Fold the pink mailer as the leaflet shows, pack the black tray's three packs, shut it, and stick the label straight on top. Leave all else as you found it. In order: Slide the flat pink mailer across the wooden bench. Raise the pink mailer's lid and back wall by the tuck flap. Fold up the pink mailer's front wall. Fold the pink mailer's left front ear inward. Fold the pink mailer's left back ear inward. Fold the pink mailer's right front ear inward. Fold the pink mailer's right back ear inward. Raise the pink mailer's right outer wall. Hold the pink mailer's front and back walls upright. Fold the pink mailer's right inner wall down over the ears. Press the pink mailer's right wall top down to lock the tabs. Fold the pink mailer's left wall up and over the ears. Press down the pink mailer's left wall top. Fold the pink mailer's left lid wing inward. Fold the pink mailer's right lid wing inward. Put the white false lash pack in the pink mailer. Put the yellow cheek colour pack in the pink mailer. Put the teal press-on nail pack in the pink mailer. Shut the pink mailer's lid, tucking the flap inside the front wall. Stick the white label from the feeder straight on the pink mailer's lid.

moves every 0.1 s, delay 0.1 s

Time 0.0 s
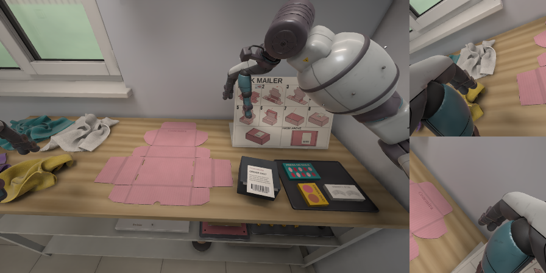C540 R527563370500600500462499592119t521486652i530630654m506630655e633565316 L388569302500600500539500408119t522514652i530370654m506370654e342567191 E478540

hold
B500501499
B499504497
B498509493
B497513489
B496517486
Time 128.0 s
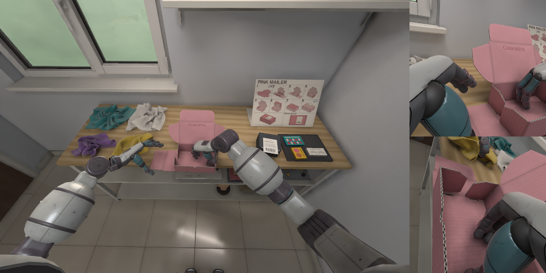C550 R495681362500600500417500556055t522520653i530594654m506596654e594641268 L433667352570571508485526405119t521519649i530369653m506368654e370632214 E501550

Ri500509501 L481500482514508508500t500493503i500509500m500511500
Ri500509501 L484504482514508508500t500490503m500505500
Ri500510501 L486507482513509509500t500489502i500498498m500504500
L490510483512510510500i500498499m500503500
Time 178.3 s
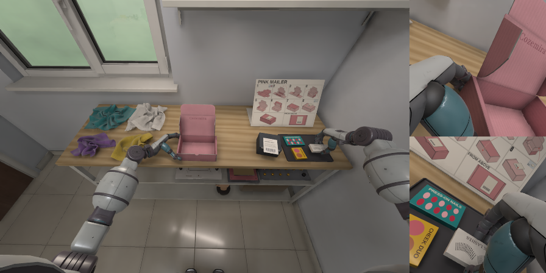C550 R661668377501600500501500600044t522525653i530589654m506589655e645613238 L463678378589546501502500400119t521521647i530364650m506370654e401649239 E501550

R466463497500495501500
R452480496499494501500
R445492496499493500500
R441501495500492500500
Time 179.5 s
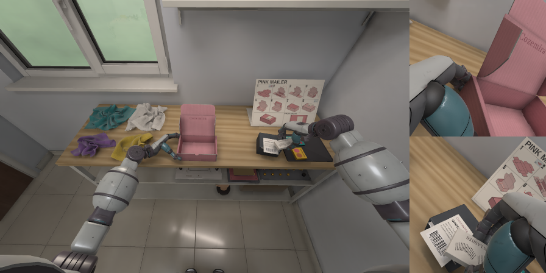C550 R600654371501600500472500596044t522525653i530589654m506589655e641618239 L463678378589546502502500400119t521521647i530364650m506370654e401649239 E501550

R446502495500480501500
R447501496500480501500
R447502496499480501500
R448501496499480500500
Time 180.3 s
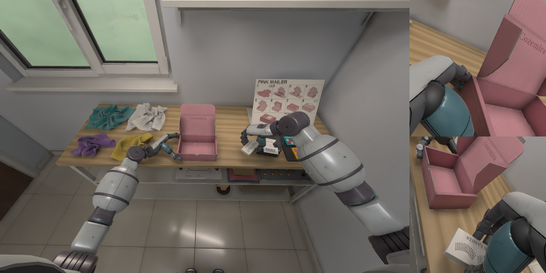C550 R555655366501600500424500566044t522525653i530589654m506589655e630624255 L463678379589547502502500400119t521521647i530364650m506370654e401649239 E501550

R444501498499480501500e471510530
R443501499499481500500t500516497
R442498502500483500500
R442501501500483501500
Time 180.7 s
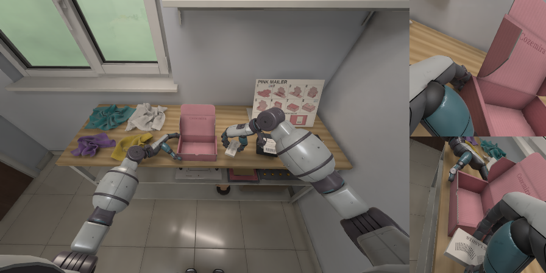C550 R531655365501600500409501541044t522525653i530589654m506589655e618627267 L463678379588547502502500400119t521521647i530364650m506370654e401649239 E501550

R442500502500483501500
R443502507500485500500
R445504514500486500500
R448508522500488501500
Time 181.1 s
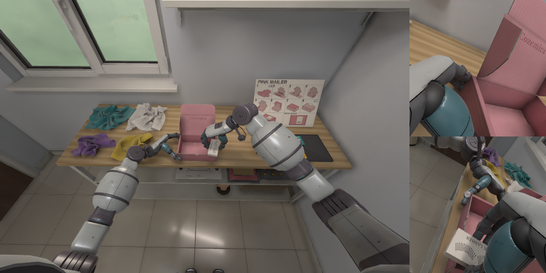C550 R507656366501600500402501518044t521525653i530589654m506589655e603628282 L463678379588547502502500400119t521521647i530364650m506370654e401649239 E501550

R454509525500491501500
R471506517500495500500
R490502507
hold
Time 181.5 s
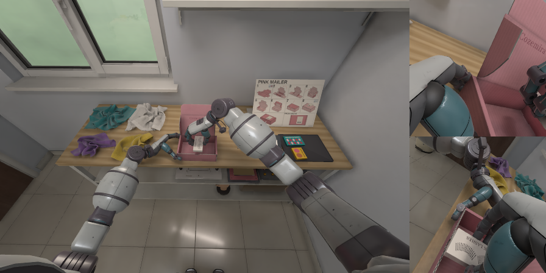C550 R489659374501600499400501504044t521525653i530589654m506589655e586627294 L463678378589546502502500400119t521521647i530364650m506370654e401649238 E501550

R502500499
hold
hold
R500515504500501500500
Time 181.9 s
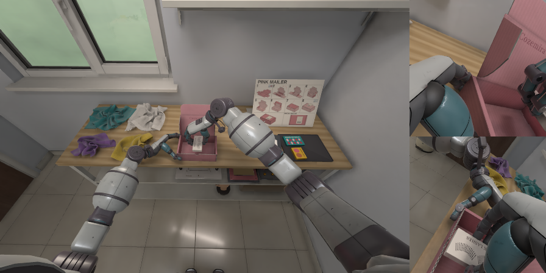C550 R488659374500600500400500505044t521525653i530589654m506589655e586627294 L463678379588547502502500400119t521520647i530364650m506370654e401649239 E501550

R499529507
R499536506
R499532504
R500528502
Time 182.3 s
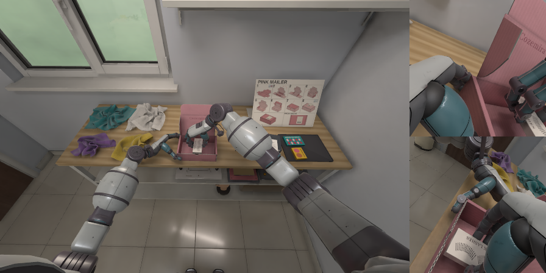C550 R488669376501600499400501505044t521525653i530589654m506589655e584628293 L463678379589546502502500400119t521520647i530364650m506370654e401649239 E501550

R500524500
R500517500
R500512499
hold
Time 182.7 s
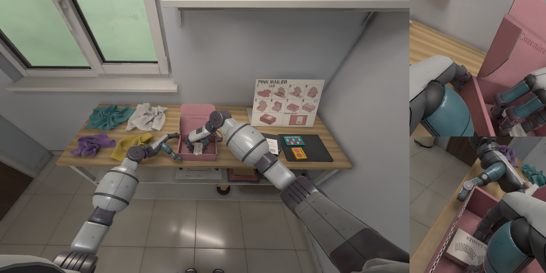C550 R488679377500600500400500506044t521525653i530589654m506589655e582631291 L463678379589547502502500400119t521520647i530364650m506370654e401649239 E501550

R500502500
hold
hold
Rt500512498i500492499m500495498
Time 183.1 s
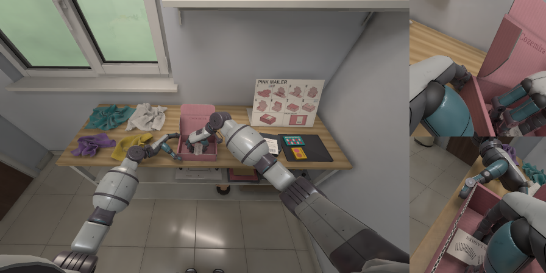C550 R488680377500600500400500506044t521525653i530589654m506589655e582631291 L463678379589546502502500400119t521520647i530364650m506370654e401649239 E501550

Rt500504500i500497500m500498500
Rt500499500i500501500m500501500
hold
Ri500501500m500501500
Rt500500499i500501500m500501500
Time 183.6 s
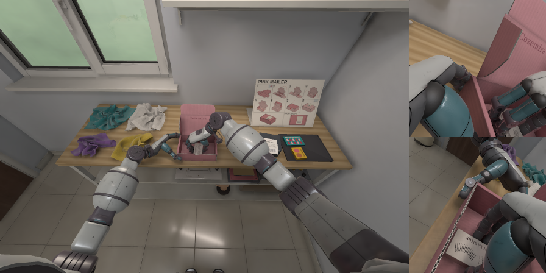C550 R488680377500600500400500506047t521522653i530590655m506591655e582631291 L463678379589546502502500400119t521520647i530364650m506370654e401649239 E501550

Rt500498500i500503500m500503500
Rt500494500i500507500m500509500
Rt500491501i500510500m500510500
Rt500489500i500511500m500511500 Lt497491502i500512504m500507501
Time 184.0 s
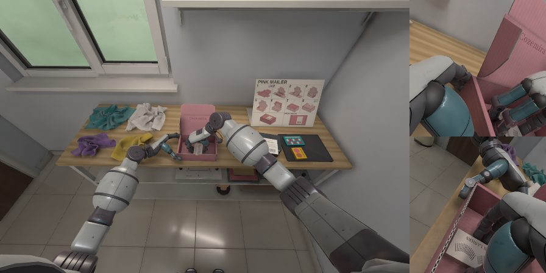C550 R488680377500600500400500506053t521520653i530594655m506595655e582631291 L463678379589546502502500400119t521520647i530364650m506370654e401649239 E501550

Rt500489500i500511500m500510500
Rt500490500i500510500m500509500
Rt500494500
hold
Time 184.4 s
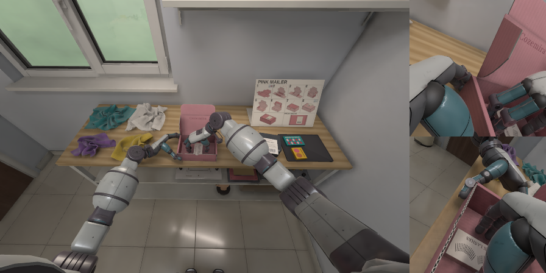C550 R488680377500600500400500506081t521507653i530608655m505608655e582631291 L463678379589546502502500400119t521520647i530364650m506370654e401649239 E501550

hold
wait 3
R500496500
R500477498
R501456495
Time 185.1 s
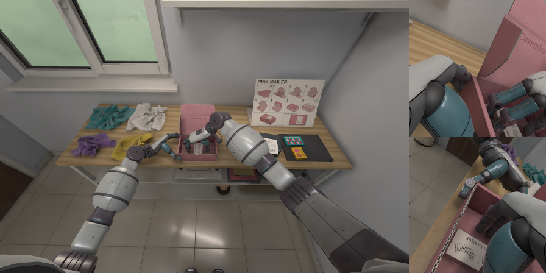C550 R488680377500600500400500506086t521504653i530611655m505611655e582631291 L463678379589546502502500400119t521520647i530364650m506370654e401649239 E501550

R504446492
R510450488
R525465483
R540481479
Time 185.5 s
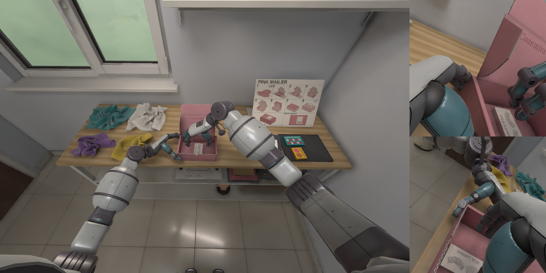C550 R490660373501600501400500505086t521504653i530611655m505611655e587627292 L463678379589546502502500400119t521520647i530364650m506370654e401649239 E501550

R551493480
R555497486499499501500
R556500492499498500500
R557501496e533493481
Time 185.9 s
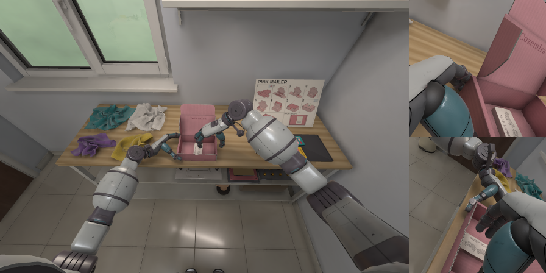C550 R509654366500600501400500505086t521504653i530611655m505611655e604626284 L463678379589546502502500400119t521520647i530364650m506369654e401649239 E501550

R557500499499499500500
R557501499499499500500 Lt499491502
R557499501499498500500
R557498502
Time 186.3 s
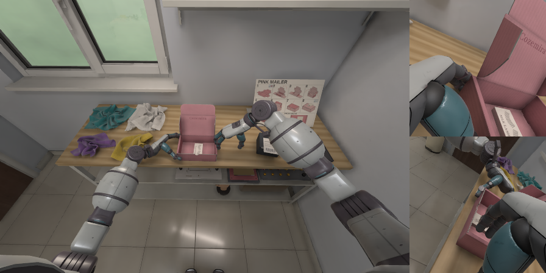C550 R533654365500600501400500503086t521504653i530611655m505611655e618622276 L463678378589546502502500400119t521520647i530364650m506369654e401649238 E501550

R556498503
R556497504
R556496505500499499500
R556496505
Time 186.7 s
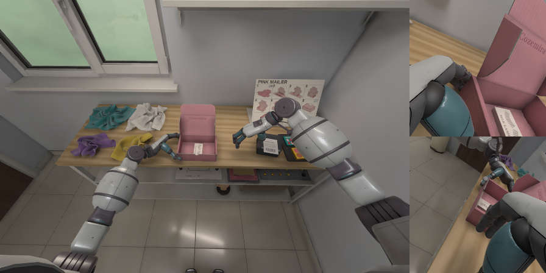C550 R556653366499600500400499502086t521504653i530611655m505611655e629616270 L463678378589546502502500400119t521520647i530364650m506369654e401649238 E501550

R556496505
R556496505499499499500
R556496505
R556496506500499500500
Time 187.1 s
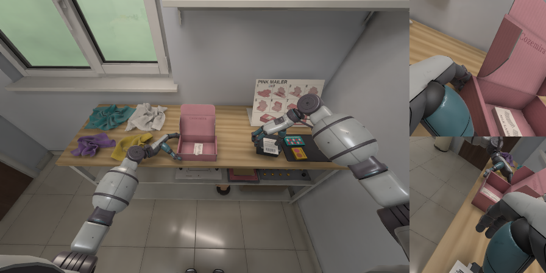C550 R580651368500600500400500500086t521504653i530611655m505611655e637610267 L463678378589546502502500400119t521520647i530364650m506369654e401649239 E501550

R556496505500498500500
R556496505500498499500
R556496505500498499500
R556496505500498499500
